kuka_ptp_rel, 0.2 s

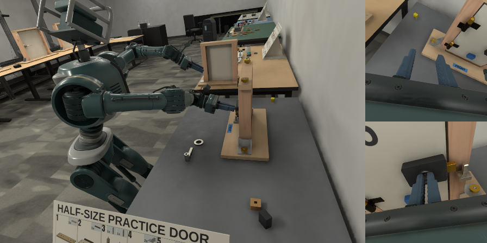R joints 82 0 -111 77 14 -94 114, 612 -9 915, 91 -34 -25, -35 -94 0, 7. L joints 106 77 -104 125 50 -51 57, 523 305 1031, 82 -8 -57, -10 -100 1, 39. Torso joints 356. Base. Camera 384 -916 1378, -1 88 -48, 99 -7 -14

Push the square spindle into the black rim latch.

R: PTP_REL {A1 0.05, A2 0.19, A3 0.23, A4 0.14, A5 0.19, A6 0.24, A7 -0.07}
R: GRIP(20.7)
